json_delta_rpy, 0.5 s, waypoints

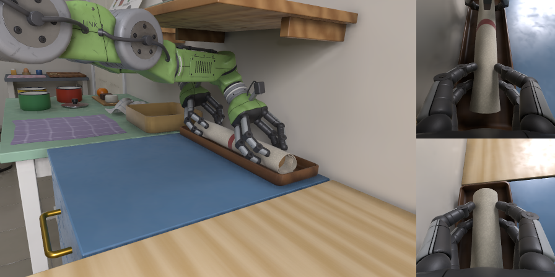R 672 -194 840, 1 -72 -69, -99 8 -11, 35, tips 19 -26 147, 18 26 147, -18 28 147, -18 -28 147. L 692 56 842, 1 -72 -69, -99 8 -10, 28, tips 18 22 146, 18 -23 146, -18 -29 147, -18 29 147. Base. Camera 175 -601 1049, 59 76 -28, 79 -61 4

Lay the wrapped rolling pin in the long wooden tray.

{"right": {"position": {"x": 2.1, "y": -0.1, "z": 2.6}, "grip": 0.45, "thumb": {"thumb_x": 0.0, "thumb_y": -11.0, "thumb_z": 0.0}, "index": {"index_x": 0.0, "index_y": 11.0, "index_z": 0.0}, "middle": {"middle_x": 0.0, "middle_y": -11.5, "middle_z": -5.4}, "ring": {"ring_x": 0.0, "ring_y": 11.1, "ring_z": -5.5}}, "left": {"position": {"x": 1.0, "y": 0.3, "z": 1.8}, "grip": 0.44, "thumb": {"thumb_x": 0.0, "thumb_y": 13.6, "thumb_z": 0.0}, "index": {"index_x": 0.0, "index_y": -13.5, "index_z": 0.0}, "middle": {"middle_x": 0.0, "middle_y": -7.1, "middle_z": -1.0}, "ring": {"ring_x": 0.0, "ring_y": 8.6, "ring_z": -1.1}}, "base": {"forward": 0.2, "left": -0.1, "turn_left": 0.0}}
